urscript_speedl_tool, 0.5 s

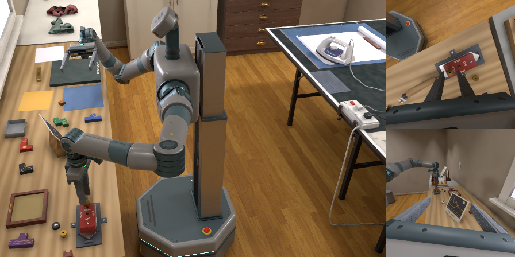R -548 933 1790, -5 23 -97, -99 11 8, 128. L -392 1112 1113, 0 100 -1, -7 -1 -100, 39. Base. Camera 2016, 0 58 81, 100 -1 0

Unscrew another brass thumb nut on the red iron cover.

speedl(in_tool([0.000, 0.000, 0.000, 0.00, 0.00, 0.00]), a=5) # right
rq_move(0) # right
speedl(in_tool([-0.001, -0.001, 0.001, -0.01, 0.00, 0.03]), a=5) # left
rq_move(178) # left
set_base([0.000, 0.000, 0.000])
